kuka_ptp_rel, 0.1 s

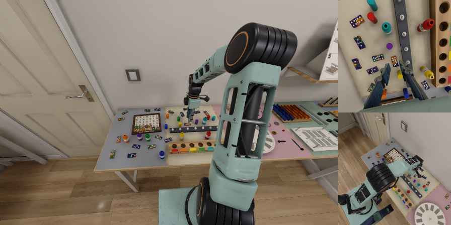R joints 18 33 18 102 -13 48 -89, 518 -36 927, -1 0 -100, -100 -9 1, 32. Torso joints 361. Base. Head -3 45. Camera 1 130 1500, 71 -4 -71, -5 -100 0

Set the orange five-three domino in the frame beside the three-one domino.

PTP_REL {A1 -0.14, A2 0.68, A3 -0.20, A4 0.22, A5 -0.31, A6 -0.90, A7 0.23}
